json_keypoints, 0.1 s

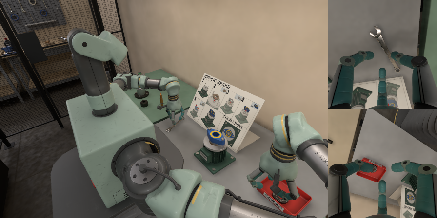R 388 -297 200, 0 0 -100, 3 100 0, 44, tips 0 -30 132, 26 15 133, -26 15 133. L 431 327 60, 0 -1 -100, -30 95 0, 44, tips 0 30 147, 26 -15 146, -26 -15 146. Base. Camera -18 -445 758, 36 74 -57, 86 -50 -10
{"right": {"points": [387.7, -297.1, 319.8, 386.9, -328.8, 199.8, 388.8, -265.1, 199.9], "thumb": [0.0, -29.8, 132.1], "index": [25.8, 14.7, 132.8], "middle": [-26.0, 15.0, 132.7]}, "left": {"points": [431.4, 327.5, 179.5, 421.6, 357.4, 59.4, 440.7, 296.3, 59.7], "thumb": [0.0, 30.2, 146.6], "index": [26.0, -14.9, 146.3], "middle": [-25.9, -14.9, 146.2]}, "base": [0.0, 0.0, 0.000]}

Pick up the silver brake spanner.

{"right": {"points": [387.7, -296.9, 320.0, 386.9, -328.6, 199.9, 388.8, -264.9, 200.0], "thumb": [0.0, -30.0, 132.2], "index": [25.9, 14.7, 132.8], "middle": [-26.2, 14.9, 132.6]}, "left": {"points": [434.1, 333.4, 171.2, 425.1, 360.9, 50.4, 444.4, 299.3, 52.2], "thumb": [0.0, 29.8, 146.8], "index": [26.4, -15.0, 146.4], "middle": [-26.1, -15.0, 146.3]}, "base": [-0.2, 0.0, 0.000]}
